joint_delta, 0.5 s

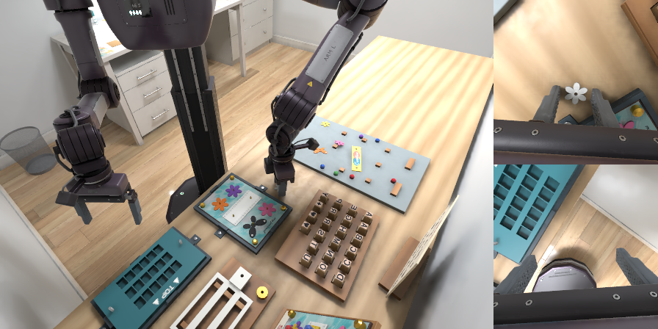R joints 13 -1 -16 95 -19 -99 35, 519 -104 110, 17 -6 -98, -1 -100 6, 110. L joints 61 66 -100 105 -56 -20 42, 359 310 12, 0 0 -100, 99 15 0, 42. Torso joints 839. Base. Camera 876 243 646, -69 -4 -72, 0 100 -5

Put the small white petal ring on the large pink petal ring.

R500500500501500500500500 L500501500501501500500481 B500500500
